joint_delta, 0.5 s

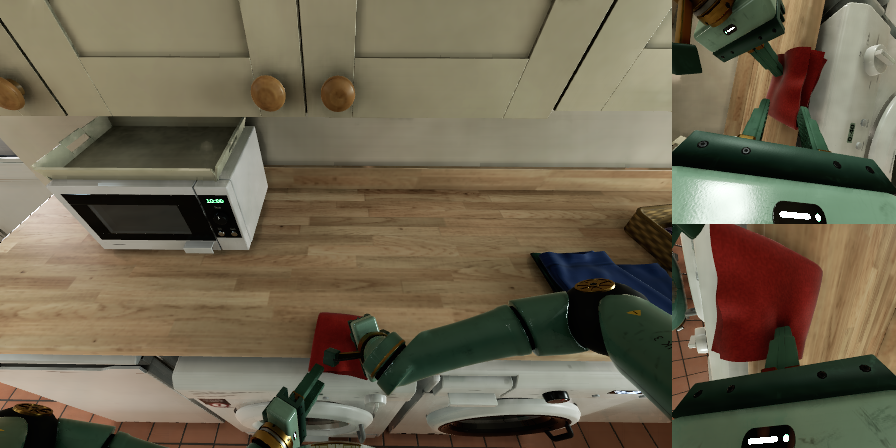R joints 56 24 -114 104 28 -74 23, 362 -46 939, 53 20 -82, 76 30 57, 0. L joints 26 32 -109 100 -47 -74 53, 270 39 949, 81 -50 -30, -34 0 -94, 40. Torso joints 544. Base. Head 0 46. Camera 99 0 1583, 70 0 -72, 0 -100 0

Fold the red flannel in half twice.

R500499500498501501499500 L518562525639672490406503 B500500500
